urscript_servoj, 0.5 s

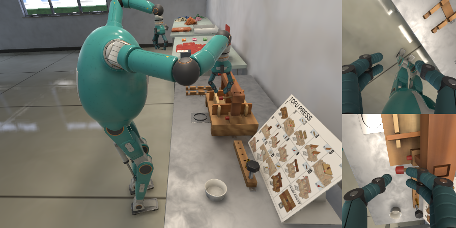R joints 66 73 -44 105 88 -99 67, 451 -315 992, 4 -2 -100, 93 -37 4, 24, tips 0 -21 145, 12 20 146, -12 20 147. L joints -3 126 21 125 -58 75 -19, 310 331 1070, 1 0 -100, 51 -86 0, 56, tips 0 37 146, 12 -36 147, -12 -36 146. Torso joints 481. Base. Camera 0 -1159 1418, 20 84 -51, 96 -26 -5
servoj([1.1523, 1.2741, -0.7644, 1.8380, 1.5293, -1.7323, 1.1744]) # right
rq_move(206) # right
set_thumb([0.000, -0.021, 0.145]) # right
set_index([0.012, 0.020, 0.146]) # right
set_middle([-0.012, 0.020, 0.147]) # right
servoj([-0.0539, 2.1986, 0.3581, 2.1821, -1.0037, 1.3086, -0.3401]) # left
rq_move(142) # left
set_thumb([0.000, 0.037, 0.146]) # left
set_index([0.012, -0.036, 0.147]) # left
set_middle([-0.012, -0.036, 0.146]) # left
set_torso([0.481])
set_base([0.000, 0.000, 0.0000])

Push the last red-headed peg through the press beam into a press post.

servoj([1.0648, 1.3597, -0.7230, 2.1502, 1.3523, -1.6365, 1.8093]) # right
set_thumb([0.000, -0.022, 0.145]) # right
set_middle([-0.012, 0.019, 0.147]) # right
rq_move(141) # left
set_thumb([0.000, 0.038, 0.146]) # left
